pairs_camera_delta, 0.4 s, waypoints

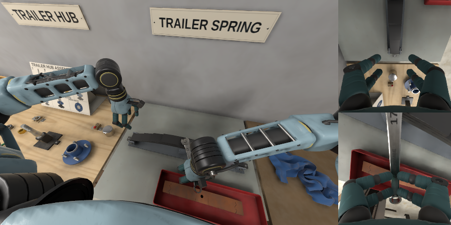R 95 243 438, 3 64 77, 99 -11 6, 7, tips 19 -11 108, 19 12 109, -19 12 109, -19 -10 109. L -175 30 496, 0 65 76, -23 74 -63, 56, tips 19 36 131, 19 -36 131, -19 -36 131, -19 36 131. Base. Camera 607, 0 -65 -76

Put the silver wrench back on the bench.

R: position x=-13 y=+0 z=-1 rotation rx=-0.2 ry=+2.3 rz=+2.7 grip=-7 thumb thumb_x=+0 thumb_y=+10 thumb_z=-8 index index_x=+0 index_y=-17 index_z=-16 middle middle_x=+0 middle_y=-17 middle_z=-15 ring ring_x=+0 ring_y=+13 ring_z=-11 | L: position x=-2 y=+0 z=+0 rotation rx=+0.0 ry=+0.1 rz=-0.1 grip=+1 thumb thumb_x=+0 thumb_y=+1 thumb_z=+0 index index_x=+0 index_y=+0 index_z=+0 middle middle_x=+0 middle_y=+0 middle_z=+0 ring ring_x=+0 ring_y=+0 ring_z=+0 | base forward=+0 left=+0 turn_left=+0.0
